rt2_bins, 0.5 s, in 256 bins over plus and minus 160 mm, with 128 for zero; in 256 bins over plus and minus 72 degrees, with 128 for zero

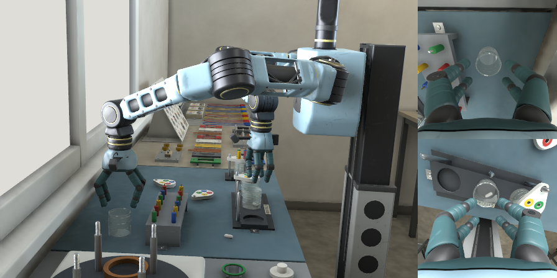R 222 74 908, 0 0 -100, 33 -95 0, 33, tips 19 -25 131, 19 24 131, -19 24 131, -19 -23 131. L 563 317 894, 0 0 -100, 100 8 0, 57, tips 19 37 131, 19 -36 131, -19 -36 131, -19 37 131. Base. Camera 227 1422 1313, 10 -97 -22, -99 -11 3

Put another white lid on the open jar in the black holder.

0 221 80 129 128 128 101 115 128 124 128 128 133 128 128 132 128 128 123 128 128 128 128 128 128 128 124 128 128 128 128 128 128 128 128 128 128 128 128 128 128 128
